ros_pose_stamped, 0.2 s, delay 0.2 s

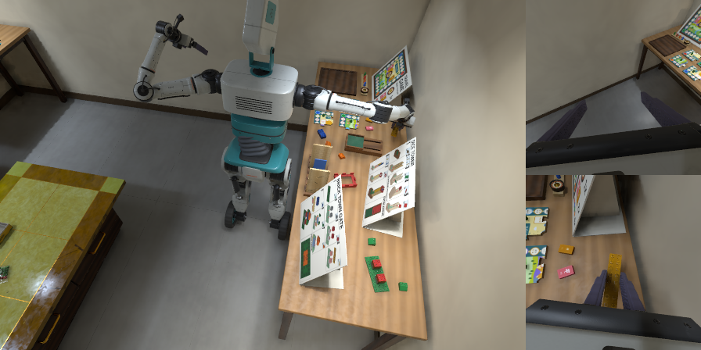R 368 -741 84, 49 -10 -87, -21 -98 -1, 31. L 296 419 451, 65 -20 -73, -27 -96 1, 128. Base. Camera -1132 -301 1391, 59 14 -80, 24 -97 0
right_pose: {position: {x: 0.3676, y: -0.7406, z: 0.0842}, orientation: {x: 0.960, y: -0.104, z: 0.259, w: 0.024}}
right_gripper: {position: 0.0307}
left_pose: {position: {x: 0.2955, y: 0.4193, z: 0.4509}, orientation: {x: 0.922, y: -0.125, z: 0.362, w: 0.057}}
left_gripper: {position: 0.1280}
base: {forward: 0.0000, left: 0.0000, turn_left: 0.000}

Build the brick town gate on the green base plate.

right_pose: {position: {x: 0.3591, y: -0.7390, z: 0.1675}, orientation: {x: 0.944, y: -0.226, z: 0.226, w: 0.074}}
right_gripper: {position: 0.0000}
left_pose: {position: {x: 0.2955, y: 0.4195, z: 0.4509}, orientation: {x: 0.922, y: -0.125, z: 0.362, w: 0.057}}
